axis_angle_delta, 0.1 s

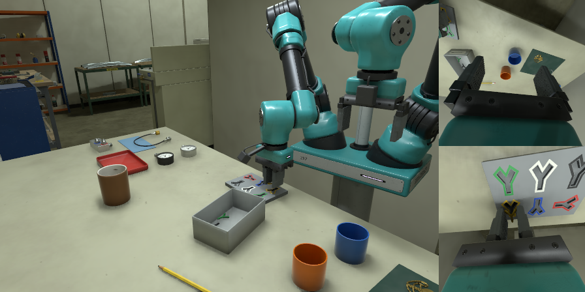R 599 1 42, 0 0 -100, -7 -100 0, 21. L 605 239 245, 0 0 -100, 0 100 0, 94. Camera 1231 455 435, -64 -68 -35, -72 69 -3

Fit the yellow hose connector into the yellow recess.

right position: 0.0 0.0 -1.4; rotation: 0.34 -0.88 -0.33 0.1; gripper: 1.8
